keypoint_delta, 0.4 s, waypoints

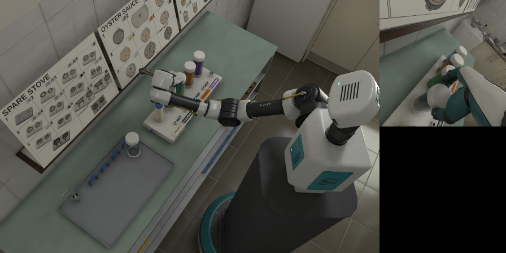R 6 1297 968, 1 100 0, 42 0 91, 52, tips 15 13 124, 24 80 126, 6 80 126, -10 43 56, -22 42 51. Base. Camera 1485, 6 86 51, 100 -8 0

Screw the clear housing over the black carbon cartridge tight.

R500500500494500486506500511t500493500i499507500m500507500r500498504l500498503 B500500500
